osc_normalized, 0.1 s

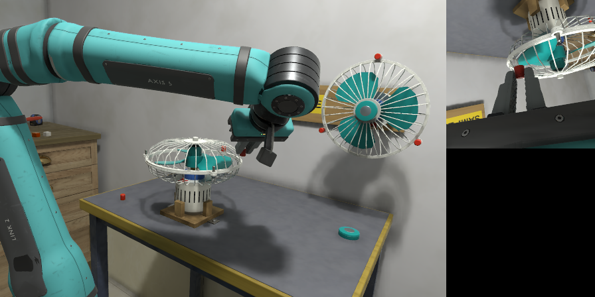R 330 -164 1061, 49 62 -61, -79 62 0, 13. Camera -216 -491 1185, 80 56 -20, 58 -81 6

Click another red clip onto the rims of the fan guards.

[-0.062, 0.068, -0.039, -0.019, 0.012, 0.000, 0.99]
